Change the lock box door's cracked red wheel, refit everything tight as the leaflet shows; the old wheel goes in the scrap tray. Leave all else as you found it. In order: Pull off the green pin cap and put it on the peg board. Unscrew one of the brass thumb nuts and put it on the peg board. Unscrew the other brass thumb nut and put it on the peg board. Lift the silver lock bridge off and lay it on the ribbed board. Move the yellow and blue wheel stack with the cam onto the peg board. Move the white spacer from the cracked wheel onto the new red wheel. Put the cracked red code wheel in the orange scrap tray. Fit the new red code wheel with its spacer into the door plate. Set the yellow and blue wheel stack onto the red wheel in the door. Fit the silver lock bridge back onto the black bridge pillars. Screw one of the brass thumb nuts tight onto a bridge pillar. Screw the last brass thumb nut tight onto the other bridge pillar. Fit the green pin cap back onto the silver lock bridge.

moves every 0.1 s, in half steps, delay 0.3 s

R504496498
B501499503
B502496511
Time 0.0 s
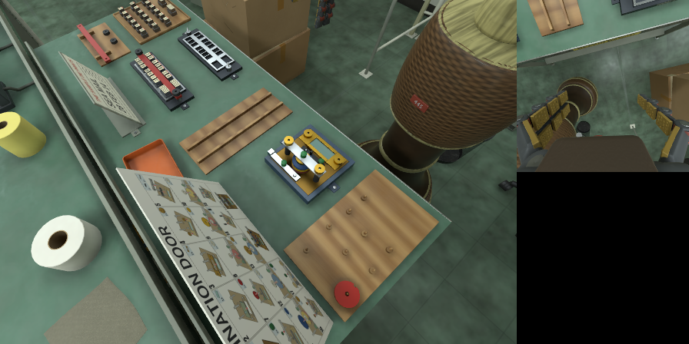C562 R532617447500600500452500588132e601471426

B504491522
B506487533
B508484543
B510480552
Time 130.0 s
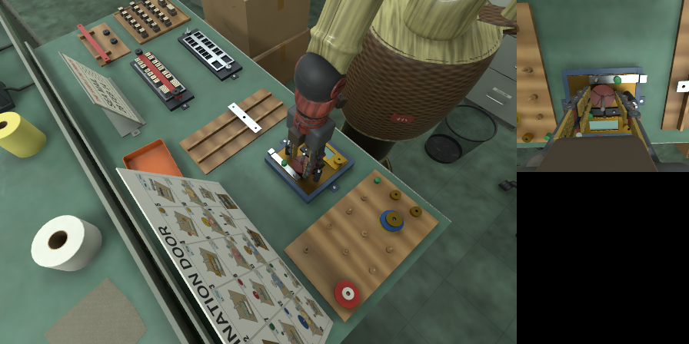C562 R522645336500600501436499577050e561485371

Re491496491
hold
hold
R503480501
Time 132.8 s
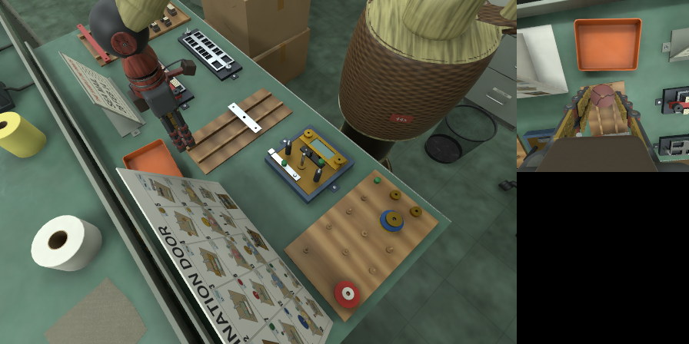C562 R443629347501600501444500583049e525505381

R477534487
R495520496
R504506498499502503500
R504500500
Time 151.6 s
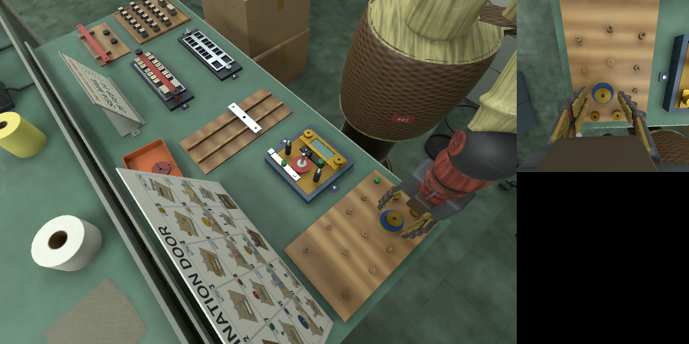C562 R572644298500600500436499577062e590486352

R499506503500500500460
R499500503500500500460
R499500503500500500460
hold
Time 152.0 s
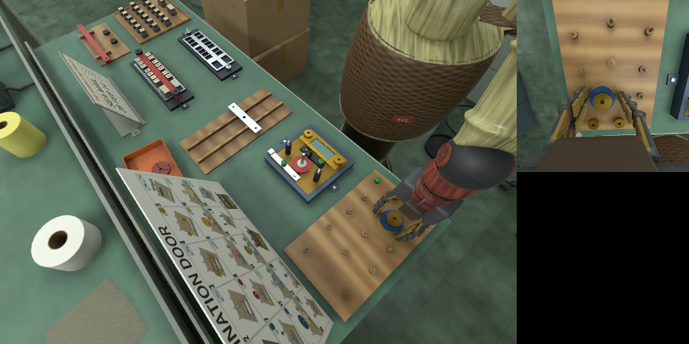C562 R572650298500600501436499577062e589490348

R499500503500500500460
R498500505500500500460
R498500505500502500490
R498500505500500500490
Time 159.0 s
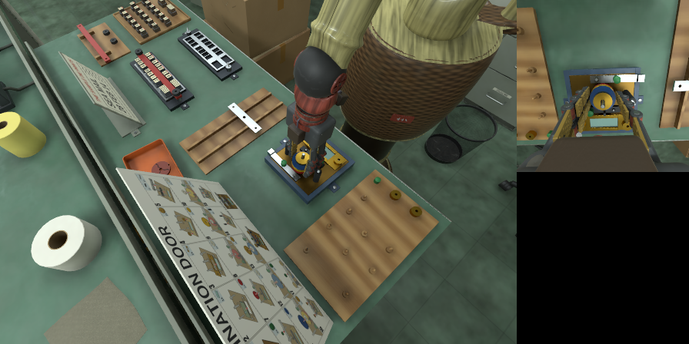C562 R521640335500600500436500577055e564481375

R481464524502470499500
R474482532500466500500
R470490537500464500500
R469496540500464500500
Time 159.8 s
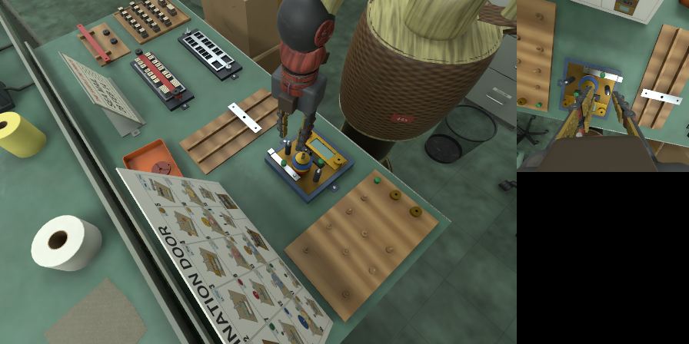C562 R514626344500600500415500552038e566475384

R469504540500464500500
R469504540501464502500
R471504539501464502500
R471506539501464502500
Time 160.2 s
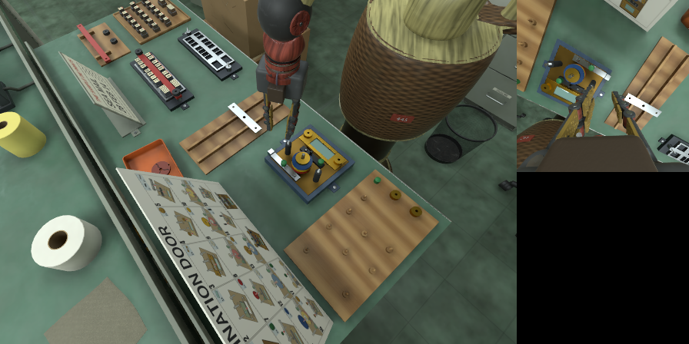C562 R507627352500600500404500527038e562476387

R470508537501464502500
R470508537500464500500
R471508539500464500500
R471510539501464502500
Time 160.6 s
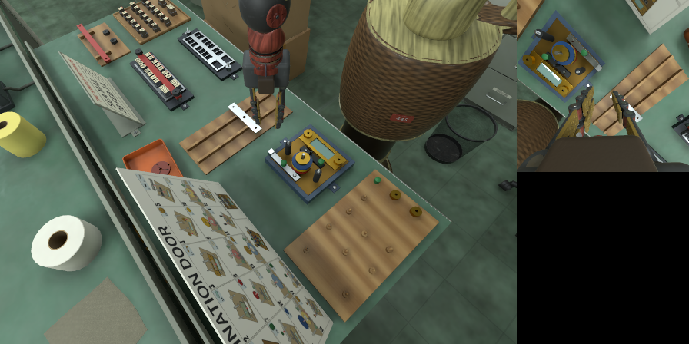C562 R500629360500600500400500500038e557477390

R473512538501464502500
R474514535501464502500
R474518535498464501500
R475522534498464501500
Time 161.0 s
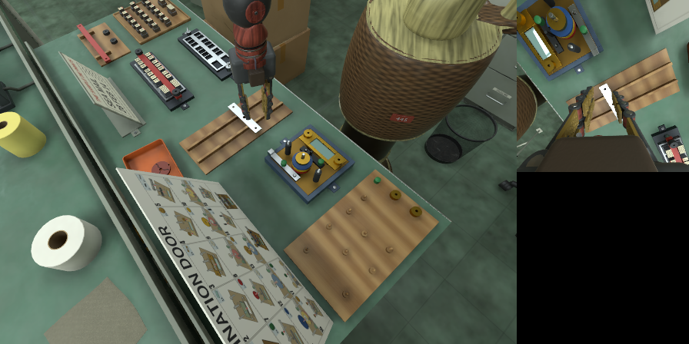C562 R492632369500600500405500469038e551481394

R478526530501466502500
R485530522501474502500
R492530514501482502500
R499520507501490502500
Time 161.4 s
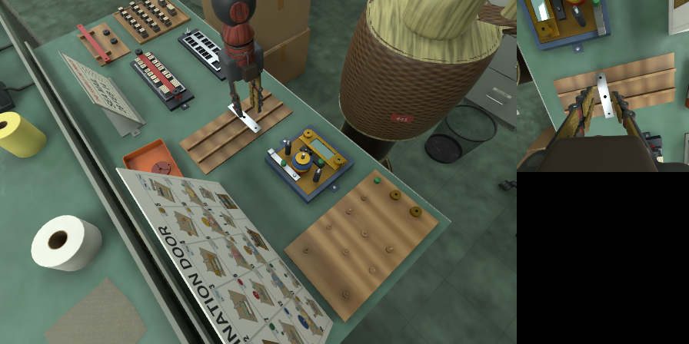C562 R485637377500600500417500444038e545485396

R502506504
R501500502
hold
hold
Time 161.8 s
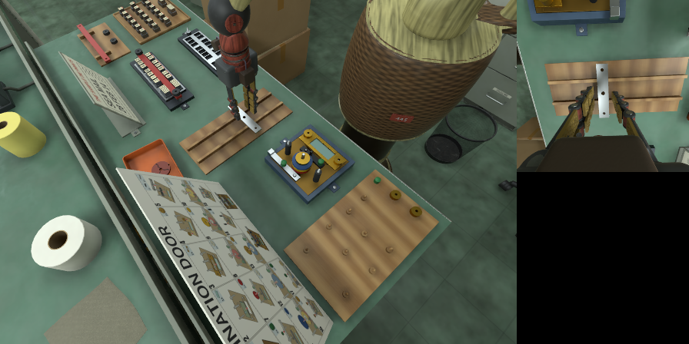C562 R483643379500600500424500435038e542488396

R503496501
R503498501
R503510501
R503520501
R503516501
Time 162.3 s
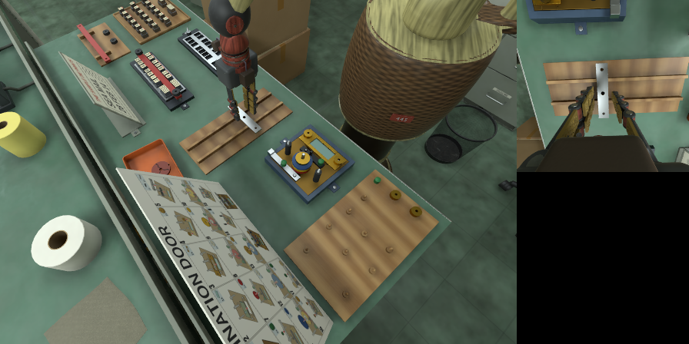C562 R483644379499600500424500435038e541488396

R501504502500500500463
hold
R504498503
hold
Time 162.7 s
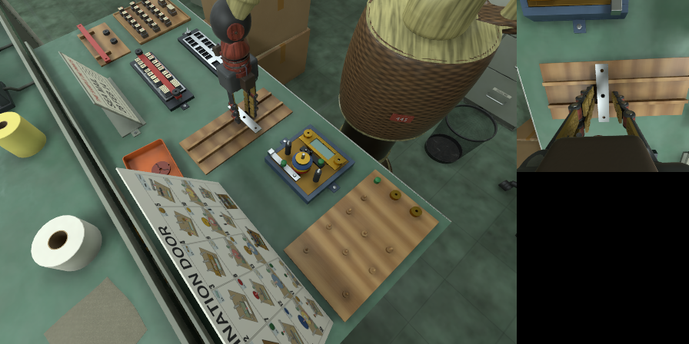C562 R483647379500600500424500435038e539491396

hold
hold
hold
hold
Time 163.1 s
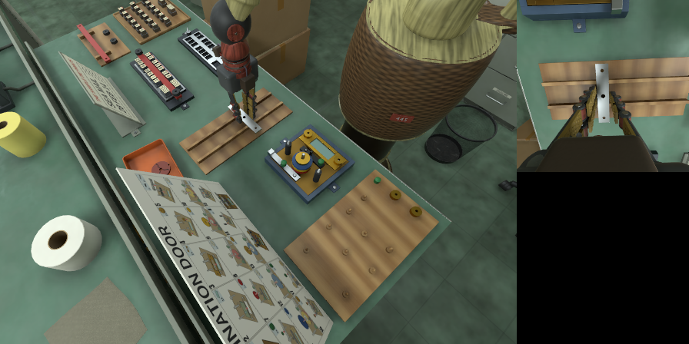C562 R483647379500600500424500435025e539491396

R503482501
R504462500
R510440492
R518428483
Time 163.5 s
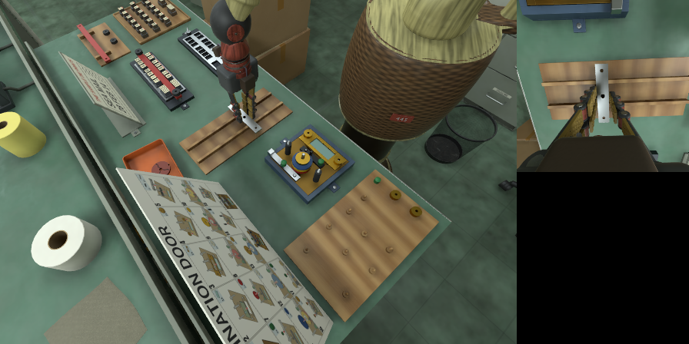C562 R483647379500600501424500435025e540490396

R534430463
R552438444
R561452432
R565466428499502498500
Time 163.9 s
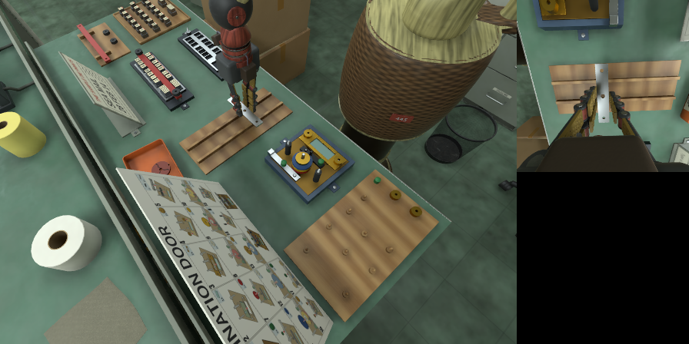C562 R485637377499600500424500435025e546484396

R569478426
R569482426
R570488423
R571492425
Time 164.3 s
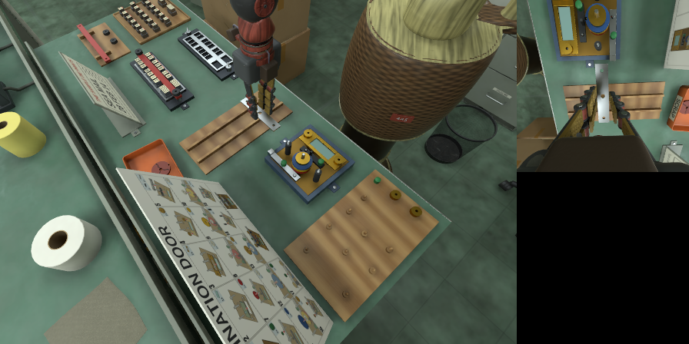C562 R497627363499600501424500435025e558476392

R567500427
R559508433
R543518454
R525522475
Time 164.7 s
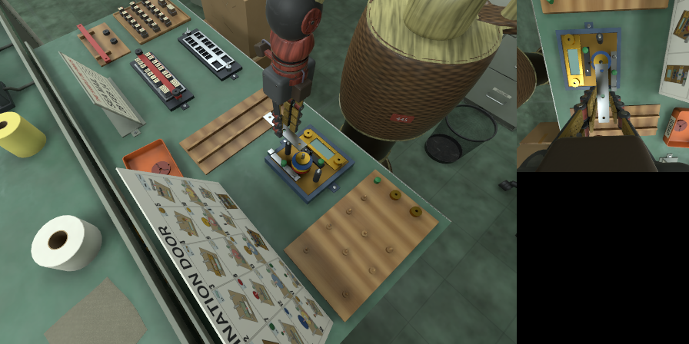C562 R512624347499600501424500436025e566474385

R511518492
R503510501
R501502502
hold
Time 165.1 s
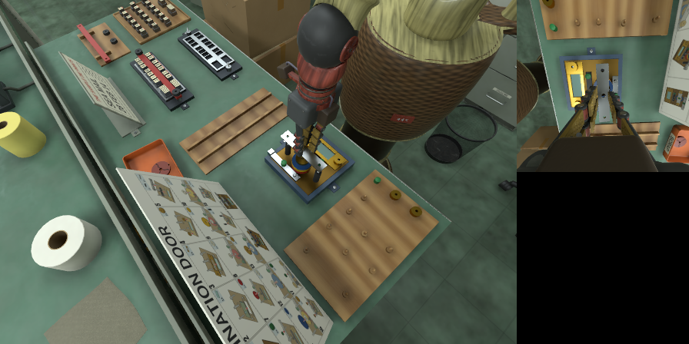C562 R522629336500600501424500435000e569476378

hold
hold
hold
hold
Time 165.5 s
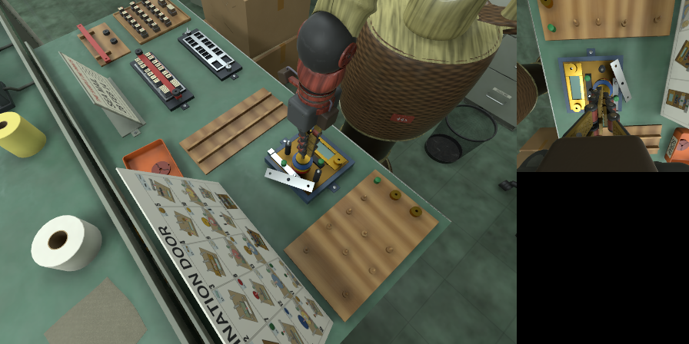C562 R522630336500600500424500435000e568476378

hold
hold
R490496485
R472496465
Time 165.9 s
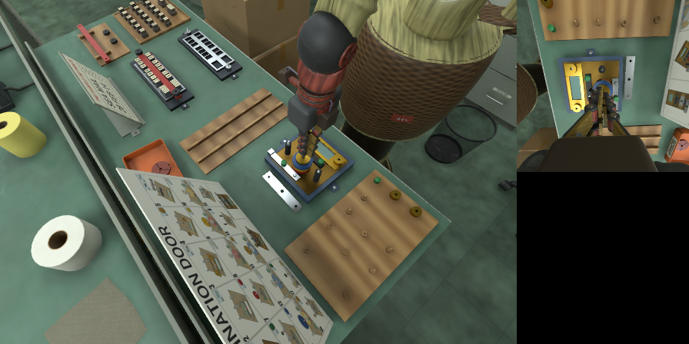C562 R522630336500600500424500435000e568476378

R459498450500502500500
R453506444
R458526448
R470550462
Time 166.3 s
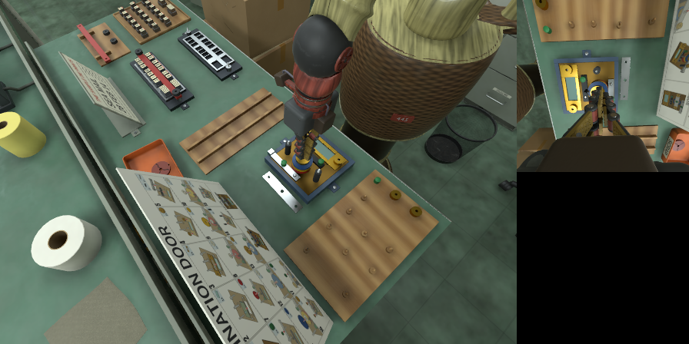C562 R519629332500600500424500436000e566478376

R485568481498502501500
R495572496
R501562502
R504546503
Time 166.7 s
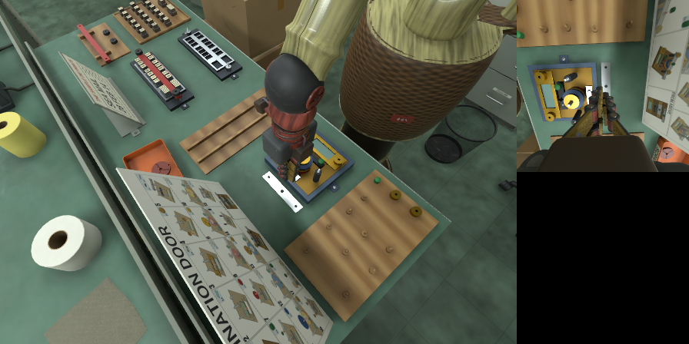C562 R509636320500600501423501436000e559487367

R504526503
R504514503
hold
R501502502
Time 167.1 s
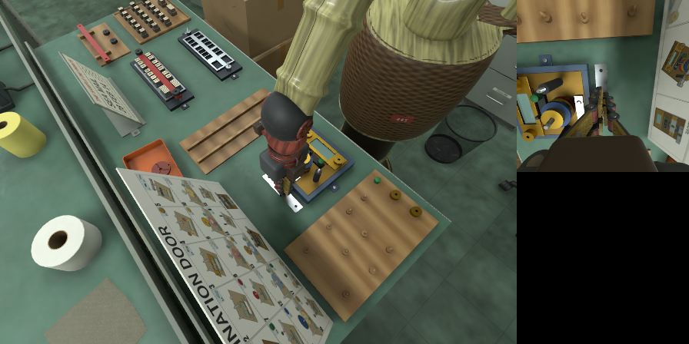C562 R509651320500600500422501437000e553497362

R499502498
R495502496
R491502491
R488502491500502500500
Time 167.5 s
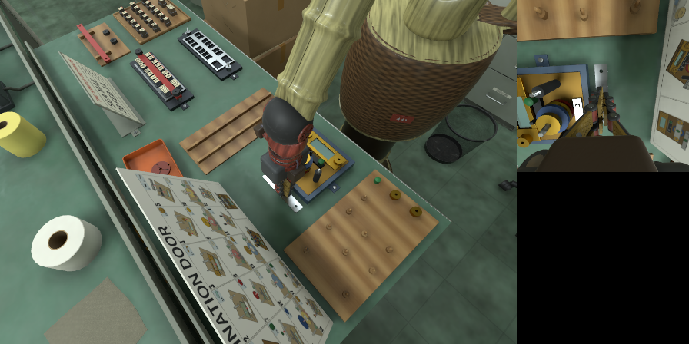C562 R509652319500600500422500437000e553497362

R489502492
R492502493
R494502494
R495500496
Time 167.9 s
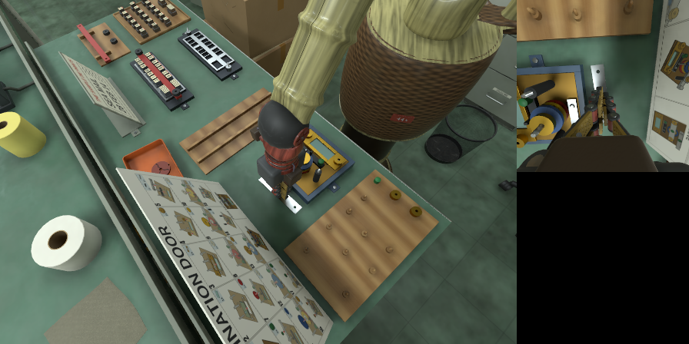C562 R506652317500600500422500437000e551499360

R500496500
R501490502500500500537
R504482503
R504476503
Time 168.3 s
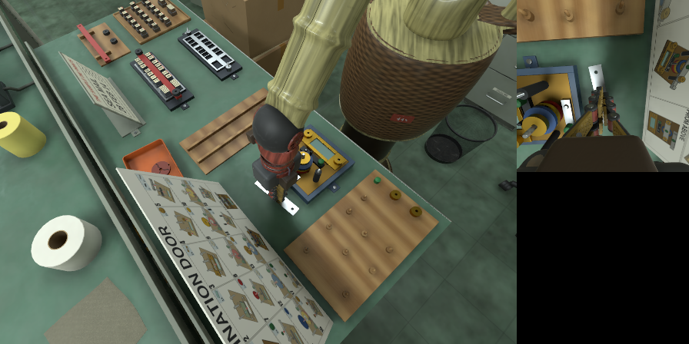C562 R504652316500600500422500438000e551499360

R504480503
R504486503
R503492501
hold
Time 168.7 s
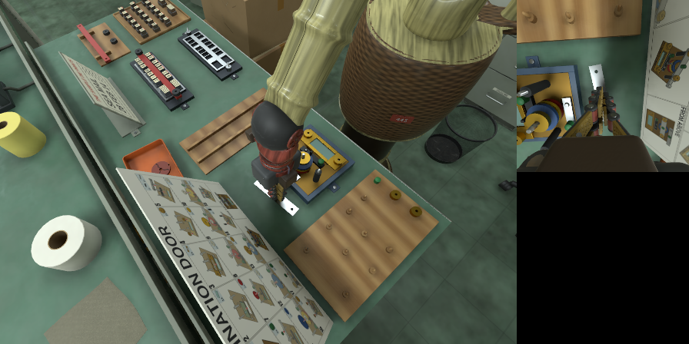C562 R504650316500600500422500438000e552498361

hold
hold
R502500504500490500500
R503502505500482500500
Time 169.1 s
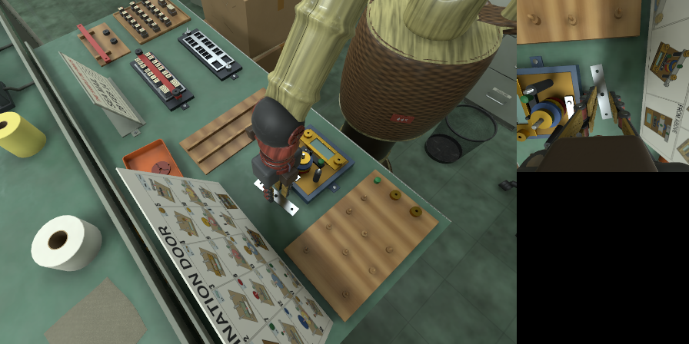C562 R504648316500600500422500438030e552497361

R503504505498480501500
R502506504498482501500
R504510503500488500500
R504512503
